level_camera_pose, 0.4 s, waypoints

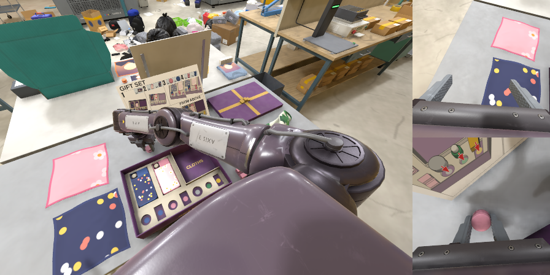R -297 683 437, 1 100 0, 100 -1 -6, 34. L -536 462 -71, -42 77 48, 75 0 66, 110. Base. Head -41 53. Camera 698, 0 80 60, 100 0 0
R426671359501600500600499494034 L366615232458577548575500566110 B500500500 E500500

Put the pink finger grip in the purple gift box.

R426663359499600500600501493032
